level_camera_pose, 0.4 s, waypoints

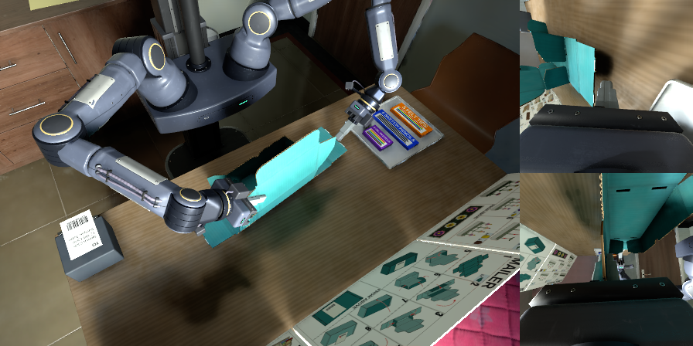R 14 698 369, 66 60 46, -60 5 80, 3. L 281 817 661, -57 69 -44, 54 72 43, 0. Base. Camera 847, 2 85 53, 100 -2 0
R503674342566560546440505580003 L570704415443569456554572543000 B500500500

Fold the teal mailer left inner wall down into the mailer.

R503676342567559546440505580000 L565703412437561451548580537000
